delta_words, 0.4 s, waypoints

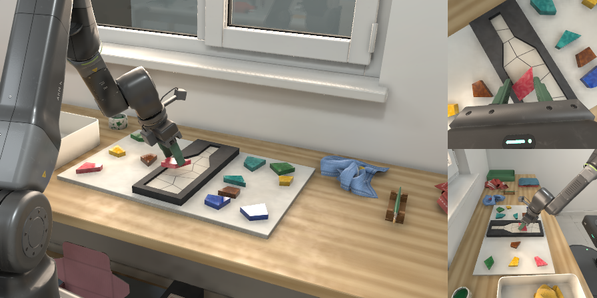R -110 537 1155, 34 90 27, 63 0 -78, 46. Base. Camera 605, 1 41 91, 100 -3 0

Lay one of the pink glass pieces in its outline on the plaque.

R right 2 down 2 close 10
